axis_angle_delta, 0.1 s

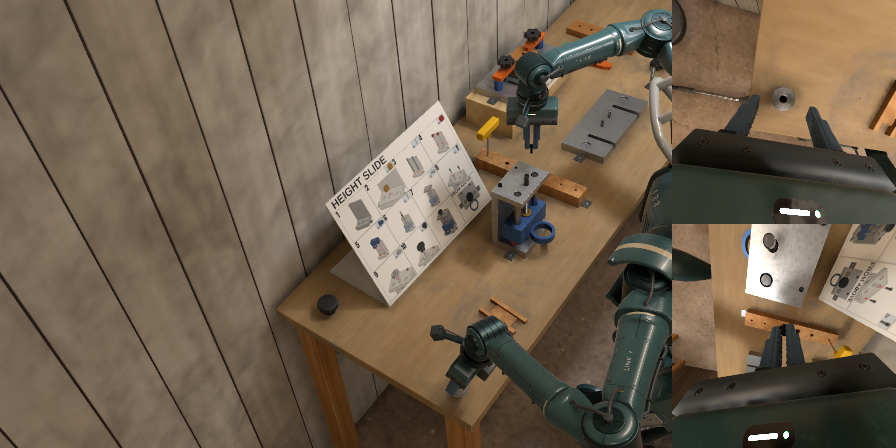R 472 -91 225, -1 -1 -100, 88 48 -1, 7. L 322 443 60, 31 -1 -95, -1 -100 0, 66. Base. Camera -235 1193 1531, 52 -46 -72, -77 -62 -15

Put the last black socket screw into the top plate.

right position: 0.7 2.2 1.3; rotation: 0.00 0.00 1.00 9.5; gripper: 0.0
left position: 0.0 0.0 0.0
base: 0.0 0.0 0.0
